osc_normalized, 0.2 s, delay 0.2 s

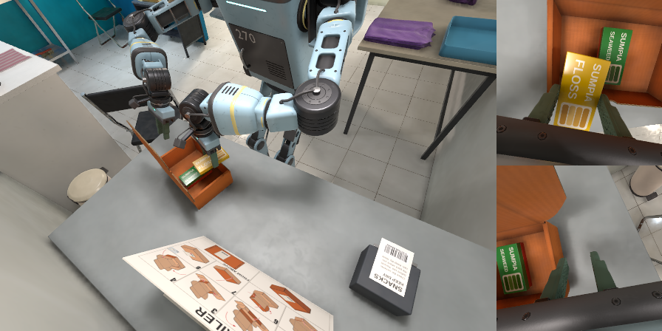R 530 -119 120, 34 -3 -94, -4 -100 1, 34. L 494 123 124, 8 -1 -100, -19 -98 -1, 57. Base. Camera 699 587 700, -37 -47 -80, -69 72 -11

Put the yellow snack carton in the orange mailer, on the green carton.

[0.000, 0.000, 0.000, 0.000, 0.000, 0.000, 0.38, 0.066, -0.135, 0.001, -0.006, -0.005, 0.059, -0.01, 0.000, 0.000, 0.000]
